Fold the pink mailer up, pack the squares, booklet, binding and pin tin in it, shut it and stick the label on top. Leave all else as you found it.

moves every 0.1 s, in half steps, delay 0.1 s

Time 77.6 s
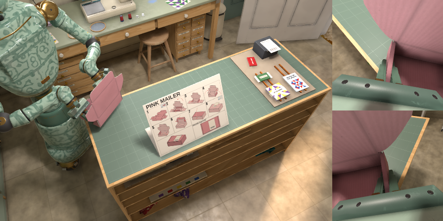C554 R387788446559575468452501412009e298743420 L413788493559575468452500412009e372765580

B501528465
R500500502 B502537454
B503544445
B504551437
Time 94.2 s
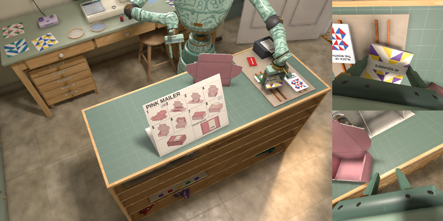C554 R500773551511574434401501485045e432737622 L635787511504600504401505486099e647739581

L435488572507532502500
L428488569507528504500
L424488566508522506500
L420486559506518509500
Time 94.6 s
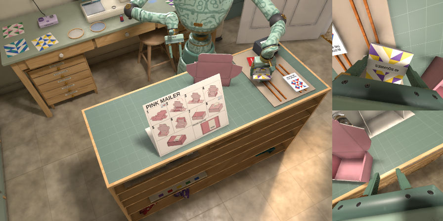C554 R500773551511574434401501485045e432737622 L621784526504600507400504508099e652739586

L412486553504512509500e491506496
L405488542504506509500
L401488533503502512500
L399488523503496512500
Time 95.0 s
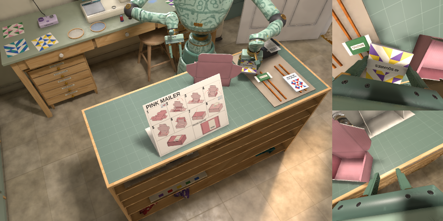C554 R500773551511574434401501485045e432737622 L602782536499600509401498516099e649740583

L397490515502494510500e450514471
L397494507499492506500e437518468
L397496499499492504500e430514466
L399496490496496499500e421508464
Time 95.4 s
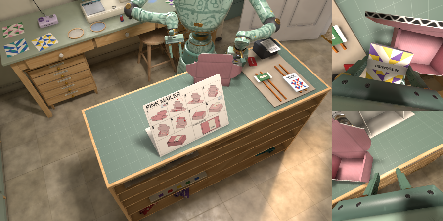C554 R500773551511574434401501485045e432737622 L580780538493599510401492511099e636743576

L401496481490498494500e413504466
L404498478485498491500e408502469
L414502478485500489500e411500474
L447502486490500492500
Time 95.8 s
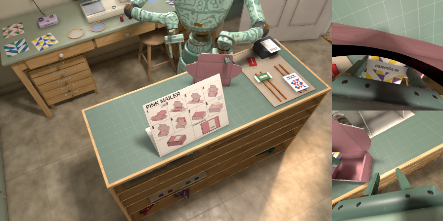C554 R500773551511574434401501485045e432737622 L560780534498600503400498509099e617743569

L482500494
hold
hold
L500498500
